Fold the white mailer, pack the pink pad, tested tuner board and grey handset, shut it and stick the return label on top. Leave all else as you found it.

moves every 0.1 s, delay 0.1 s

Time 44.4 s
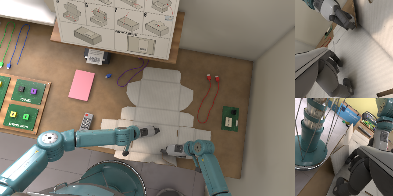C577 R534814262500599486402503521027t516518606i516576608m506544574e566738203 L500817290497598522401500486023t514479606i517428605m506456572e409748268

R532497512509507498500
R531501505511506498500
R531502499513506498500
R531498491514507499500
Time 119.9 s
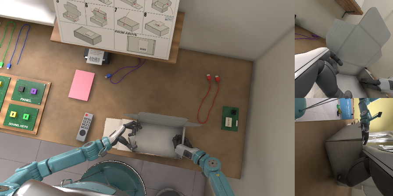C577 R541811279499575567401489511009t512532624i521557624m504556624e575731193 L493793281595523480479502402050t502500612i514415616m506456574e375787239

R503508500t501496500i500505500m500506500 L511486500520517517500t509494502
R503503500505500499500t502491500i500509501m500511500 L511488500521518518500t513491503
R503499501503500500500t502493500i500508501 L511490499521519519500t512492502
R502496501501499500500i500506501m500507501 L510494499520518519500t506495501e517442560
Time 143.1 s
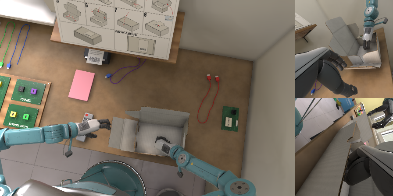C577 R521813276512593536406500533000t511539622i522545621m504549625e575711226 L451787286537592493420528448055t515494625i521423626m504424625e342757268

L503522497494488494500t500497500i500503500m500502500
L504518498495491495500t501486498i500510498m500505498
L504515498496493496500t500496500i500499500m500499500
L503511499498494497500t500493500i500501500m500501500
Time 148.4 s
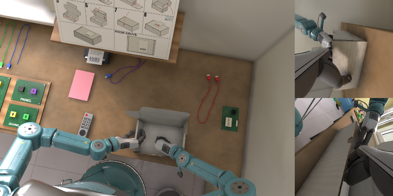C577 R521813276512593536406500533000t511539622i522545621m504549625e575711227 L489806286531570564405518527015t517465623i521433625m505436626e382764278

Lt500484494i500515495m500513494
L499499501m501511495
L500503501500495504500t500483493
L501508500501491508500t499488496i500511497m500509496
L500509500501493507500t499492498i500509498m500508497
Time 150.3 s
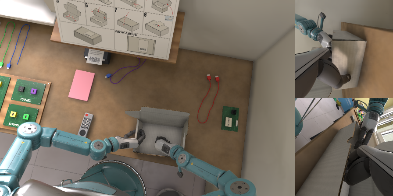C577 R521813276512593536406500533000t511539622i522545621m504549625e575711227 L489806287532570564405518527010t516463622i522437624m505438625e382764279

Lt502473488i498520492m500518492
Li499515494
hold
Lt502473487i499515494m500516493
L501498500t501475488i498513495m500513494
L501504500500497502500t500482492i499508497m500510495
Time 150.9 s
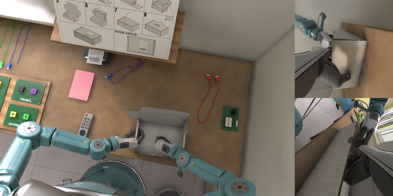C577 R521813276512593536406500533000t511539622i522545621m504549625e575711227 L489806287531570564405518527004t517461622i522443623m504443624e381763279

L502510500501494505500t499486495i500505498m501509496
L502513500501494506500t500489496i500503499m501508496
L501514500500495506500t501491498i500501500m501507497
Lt503493498i499500500
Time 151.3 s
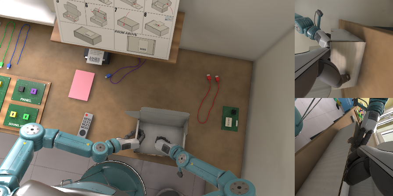C577 R521813276513592536406500533000t511539622i522545621m504549625e575711227 L489807286525570567403513522004t513462622i521443623m505443625e385764278

Lt504494498i500499500
Lt504494498
hold
L499508501t504496499i500501499m500506497
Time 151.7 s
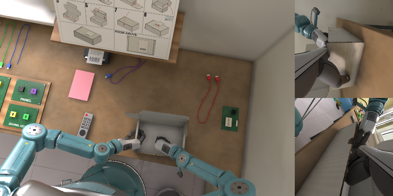C577 R521813276513592536406500533000t511539622i522545621m504549625e575711227 L489808286522571567403511520006t513463623i521442624m505443624e386765277

L499511501i500501500
L500513501t504495499i500501500
L499514501m500505498
L499515502
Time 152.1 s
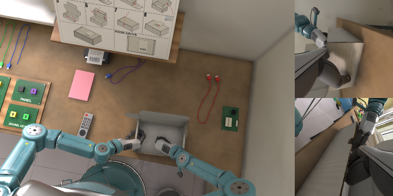C577 R521813276513592536406500533000t511539622i522545621m504549625e575711227 L489809286522571567403511520007t514465623i521442623m505444624e386765277

L498516502t502492498m499502500
L498517502
hold
hold
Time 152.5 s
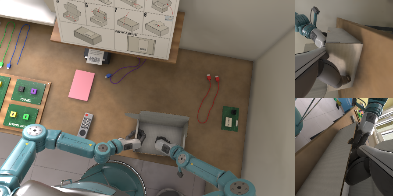C577 R521813276513592536406500533000t511539622i522545621m504549625e575711227 L489810286522573565403512519007t513466623i521443623m504445624e386765277

hold
L498511503
L498508503
L498505503
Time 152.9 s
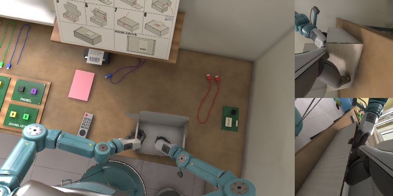C577 R521813276513592536406500533000t511539622i522545621m504549625e575711227 L489810286521573565402511519007t513465623i521443623m504444624e387765277

L498503502i500501500m501503499
L499503502
L499504502502500500500t501492498m500504499
Lm500505498
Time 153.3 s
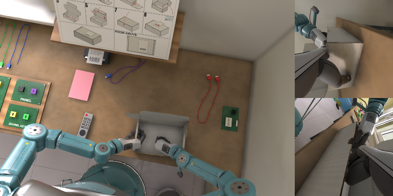C577 R521813276512592536406500533000t511539622i522545621m504549625e575711227 L489809286520572566402510519006t515465623i521443624m504444625e387765277

Lt500492498
Lt500494499m500504499
Lt500498500m500501500
Lt500501500i500499500m500499500
Lt500501499i500498500
Lt500502499i500497500m500498499
Lt500502500m500497500
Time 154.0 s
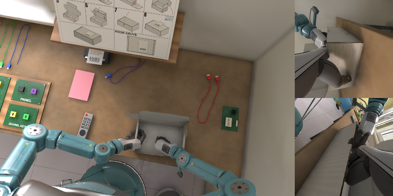C577 R521813276512592536406500533000t511539622i522545621m504549625e575711227 L489809286520572566402510519009t515466624i521442624m504442626e387765277

Lt500506500i500494501m500493500
Lt500508500i500491501m500489500
Lt500507500
Li500496501m500495500
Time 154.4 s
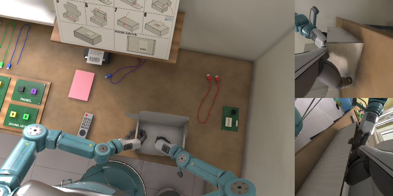C577 R521813276512592536406500533000t511539622i522545621m504549625e575711227 L489809286521572567402510519024t515473624i521434624m504433625e387765277

Li500498501
L499502502499500501500t501501501
L498499502496500501500
L499493503492501501500
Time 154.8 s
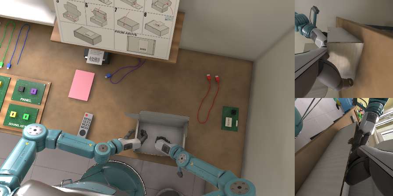C577 R521813276512592536406500533000t511539622i522545621m504549625e575711227 L489809286520573566402510519030t515476624i521431626m504430625e387765277

L500487503490502500500
L501479502489502500500e498479517
L501473502487501500500e498475519
L500469503486501499500e496473518
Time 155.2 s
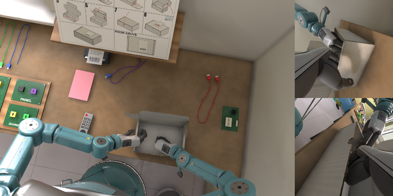C577 R521813276512592536406500533000t511539622i522545621m504549625e575711227 L489802286521582554403513519030t515476625i521430626m504430625e385759282

L500470503487502499500
L500480502491502499500
hold
hold
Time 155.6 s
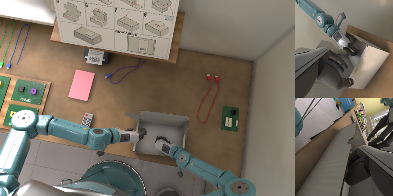C577 R521813276512592536406500533000t511539622i522545621m504549625e575711227 L488792287524588540403517519030t515476625i521430626m504430625e384749289

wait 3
L502502501
Ri503512505
hold
hold
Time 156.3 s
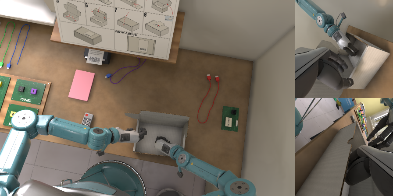C577 R521813276512593536406500533000t511539622i522545621m504549625e575711227 L489792287524588540403517519030t515476625i521430626m504430625e384749289

L482493504490493497500t500494500i500506500m500505500
L463485508480487493500
L451484513475484491500t500494500i500506500m500505500
L451489518475484492500t500495500i500506500m500505500
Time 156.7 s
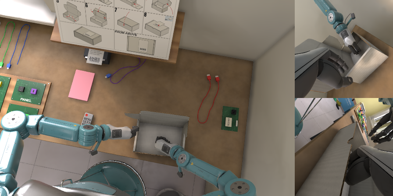C577 R521813276512593536406500533000t511539622i522545621m504549625e575711226 L478788288526593526404526503021t516471625i521436626m504435625e374750288

L460492530480487494500t500495500i500506500m500505500
L473493542485491494500t499495500i500506500m500505500
L490492549490496492500t499495500i500506500m500505500
L505492548493500489500t500495500i500506500m500505500
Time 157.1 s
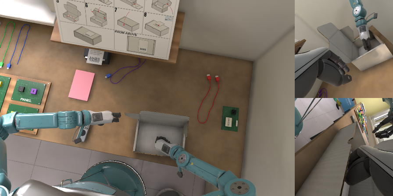C577 R521813276512592536406500533000t511539622i522545621m504549625e575711226 L463784301533594506408534479008t515465625i521443626m504441625e354745284

L519493537494502485500t500495500i500506500m500505500
L529493524494502480500t500494500m500505500e521520500
L536495507493502477500t500497500i500503499m500503500
L538498492492503477500t501491497i499507497m500503499
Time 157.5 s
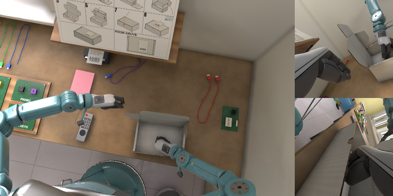C577 R521813276512593536406500533000t511539622i522545621m504549625e575711227 L472780314555583496418553477000t515459625i521448626m504447626e359743287

L522500481495502483500t502484493i499511495m500505497
L500502475t501491497i499506498m500502499
L489502473t501497499i500503499m500499500
L492503474t501498499
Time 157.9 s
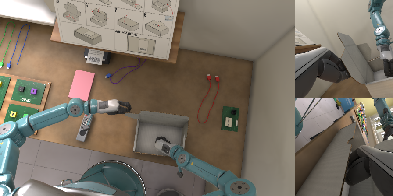C577 R521813276512592536406500533000t511539622i522545621m504549625e575711227 L479779305570571491430567476000t514457624i521448626m504449624e364760279

L497504477499498501500e486483507
L502502478499497499500e492466520
L504501479500496499500e501451530
L506503481500494500500i500503499e514449530
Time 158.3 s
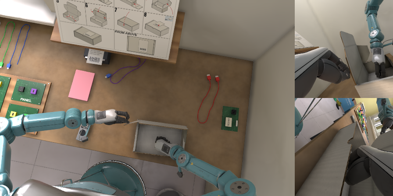C577 R521813276512593536406500533000t511539622i522545621m504549625e575711227 L478780295571570493431567473000t514458624i521449626m504448625e358752282

L509504482499491501500
L514503483499491501500
L519502485500491502500
L524500489500491501500
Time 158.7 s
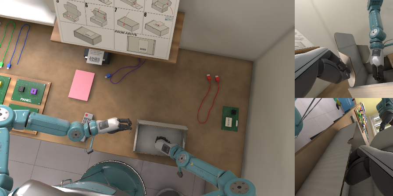C577 R521813276513592536406500533000t511539622i522545621m504549625e575711227 L481781289571570502435567464000t514458624i522449626m504448625e365737291

L526498492500491501500
L529497495500492501500t501497499
L530497498500493501500i500502499
L529497502500493500500
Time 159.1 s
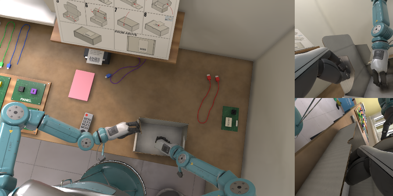C577 R521813276513592536406500533000t511539622i522545621m504549625e575711227 L492780286570571511439566456000t514458624i522449626m504449624e378736294

L526498506500493500500
L522499510500494500500
L518500513500495500500
L514501515500495500500
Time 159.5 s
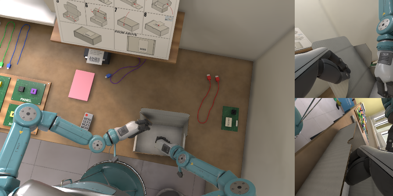C577 R521813276513592536406500533000t511539622i522545621m504549625e575711227 L501779289569571517444566450000t514458624i522449625m504449624e389737293

L511501514500496500500
L506502509
L503501504500499500500
L502501501
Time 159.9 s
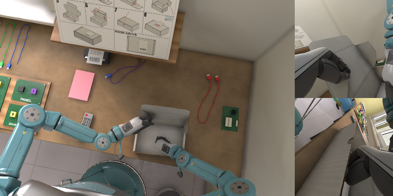C577 R521813276512592536406500533000t511539622i522545621m504549625e575711227 L504779294568571520446566448000t514458624i522449625m504449624e393738293

hold
Rt500501499i504512505m500501500 L500501500500501500500t500499500i500501500m500498501
R504508498t500489501i504522507m499511502 L496500495500504500500t500517503i501484503m500480504
R504506498t500470502i505537508m499527503 L490500490500507501500t498546501i501455501m499452502
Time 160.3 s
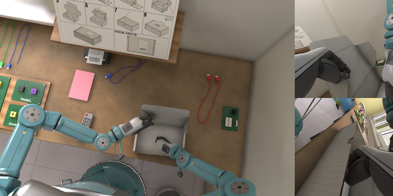C577 R521813276513592536406500533000t511538622i522545621m504551625e575711227 L504779293568570520446567448000t514459624i522448626m504448625e393738293

R504504498t501462501i503546506m500535500 L481500488500508501500t500557495i501444495m500444496
R502502498t502472500i502548504m501525499 L473502489500509500500t499547490i498454490m501452489
R500498498i502546502m501516498 L466504495499510500500t501526491i498475491m501469488
R500492495499501501500t502497500i500539496m500507499 L465507496499509500500t501511495i498490495m500482491e462497500
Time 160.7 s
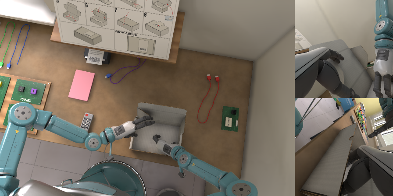C577 R523811276513593536406500533062t512502624i522574627m504585626e575710225 L495779288570571512440567456096t514517620i523389621m505387621e385736294

R502479492499503501500t502499500i497525493 L472507483500505500500t502503498m499490494
R505467489498505502500t502504500i498505499m500500499 L480507471500502500500t501501499m499496497
R509463488497508502500t501509500i500491503m500497499 L486504480500502502500i500500499m499503501
R513464488496511503500t501517500i501482505m500495500 L489501496500503504500m500508505
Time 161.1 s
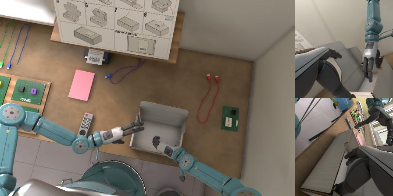C577 R524801272512594533407498538078t514504624i521604623m504589625e575702220 L484782280570571507437566460096t515523617i521383618m505373613e373737293

R520469488494513504500t500497500i500490501m500502500 L486500506501505506500m500508505
R528474488493516505500 L481499510502507508500m500506503
R535479488493518506500i500500499m500503500 L476499514502508511500m499503502
R544485489493520507500t501497500 L471500519503509513500m499502501
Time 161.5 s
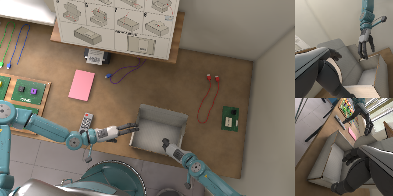C577 R533789266511597522417497556070t515505624i521591626m504590625e574689207 L477782282563577503428561467096t515523617i521383618m505382618e368730294

R551491492492521507500e495495470 L467501524503511514500
R553496499492521507500e498499483 L464503529503511515500
R551499505492519506500e500502497 L463504532503511515500
R547502509493517505500 L465505535503510514500
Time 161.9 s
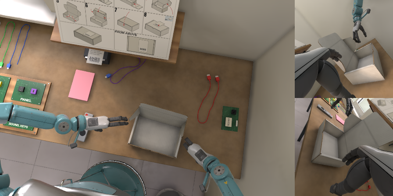C577 R554785264505599509438496579072t515503624i521591626m504590625e572686194 L462783292546589499413545482096t515523617i521383618m504383619e358715293

R540503510494514504500 L466507537502510513500
R528502508496510503500 L466507538502510512500
R517501505497507502500 L466509537502509512500
R508500503 L468510537502508511500
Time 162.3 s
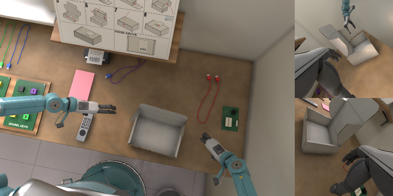C577 R568786267500600501454499589072t515503624i521591626m504590625e573688197 L447786308529596497404529497096t515523617i521383618m504383619e351713290

L471511538502508510500
L473513538502507510500
L474514537502507509500
L475513537503506509500
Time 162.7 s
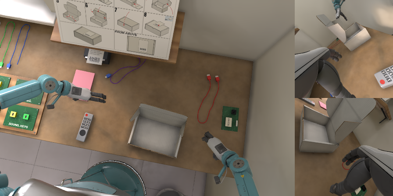C577 R570786268500600500455500589072t515503624i521591626m504590625e573688198 L433791324514599497401515508096t515523617i521383618m504383619e351717290

L476514536502506508500e521507507
L478514533502505507500
L481513530502504506500
L485512525502503505500
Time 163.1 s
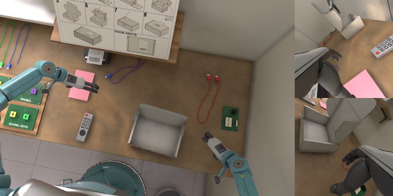C577 R570786268500600500455500589072t515503624i521591626m504590625e573688198 L423796339504600499401504517096t515523617i521383618m504383619e359721293

L489510519501502503500
L493508512
L496506507
hold
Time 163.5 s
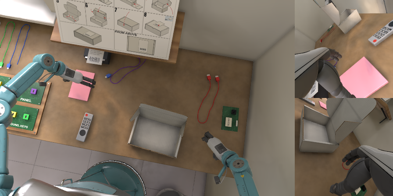C577 R570786268500600500455500589072t515503624i521591626m504590625e573688198 L419800346500600500402501519096t515523617i521383618m504383619e367726295

L500501501
hold
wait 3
R500500499 L499499500
L498498500
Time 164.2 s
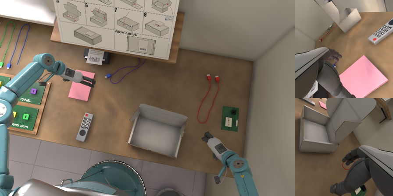C577 R570786268500600500455500589072t515503624i521591626m504590625e573688198 L418801346500600500402500519096t515523617i521383618m504383619e368727295

L499499500
hold
hold
L500501498501500500500
L497504487504500500500
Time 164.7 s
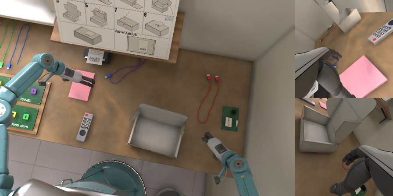C577 R570786267500600500455500589072t515503624i521591626m504590625e573688198 L418800346500600500402500519096t515523617i521383618m504383619e368727295

L493507475508501499500
L491509467511501498500
L491511462513501497500
L494509466511501497500
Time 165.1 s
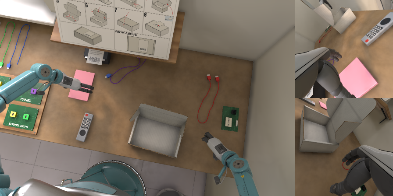C577 R570786267500600500455500589072t515503624i521591626m504590625e573688198 L416803338501599510402499520096t515523617i521383618m504383619e353724290

L497504480
L500501494
hold
hold
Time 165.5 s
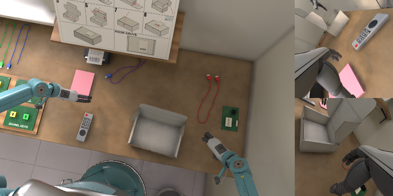C577 R570786267500600500455500589072t515503624i521591626m504590625e573688198 L414805329504598521402499520096t515523617i521383618m504383619e344723286

hold
L503504516498501500500t500499500i500502501m500502501
L506507532496501501500t500495503i500504503m500505503
L508510536494501502500i500504503
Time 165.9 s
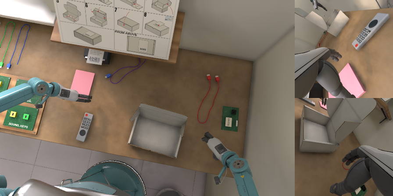C577 R570786267500600500455500589072t515503624i521591626m504590625e573688198 L415806332504598519402500521096t515523617i521384618m504384619e346724287

L507510532492501502500i500505503m500504503
L505510524491500502500
L503510517491499502500i500502501
L501509510493499502500t500498501
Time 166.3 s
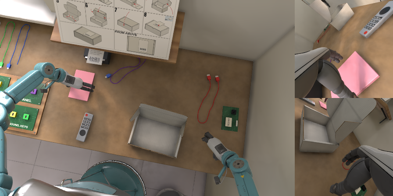C577 R570786267500600500455500589072t515503624i521591626m504590625e573688198 L417810344502600507403500522096t515518620i521389621m504389623e364733292

L500506504496500501500t500499501
L499503501498500501500
hold
hold
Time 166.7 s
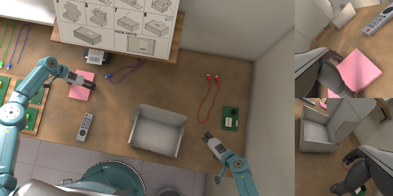C577 R570786267500600500455500589072t515503624i521591626m504590625e573688198 L418813346501600500403501522096t515517621i521390622m504389623e376737293

hold
Lt500496502i500502502m500503502
Lt500493503i500505503m500505502
Lt500493503i500506503m500506502
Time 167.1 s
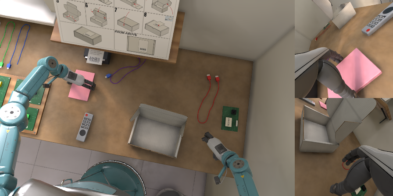C577 R570786267500600500455500589072t515503624i521591626m504590625e573688198 L418813346500600500402500522096t515516622i521390622m504391624e376737293

Lt500494502i500506502m500505501
Lt500496501i500505501m500505500
Lt500499500i500499500m500505500
Li500503501m500499500
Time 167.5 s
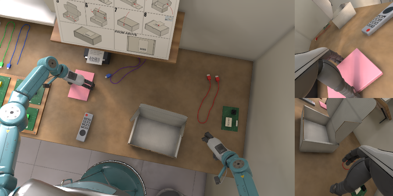C577 R570786267500600500455500589072t515503624i521591626m504590625e573688198 L418813346500600500402500522096t515510624i521397625m504397625e376737293

Lt500494502i500506502m500500501
Lt500489503i500509502m500502500
Lt500485503i500509502m500504500
Lt500486503
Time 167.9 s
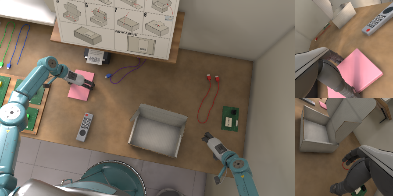C577 R570786267500600500455500589072t515503624i521591626m504590625e573688198 L418813346500600500402500522096t515510624i521398625m504397626e376737293

L500498498t500486503i499509502m500504500
L499494495i499510502
L497492489
L496491482e465483498
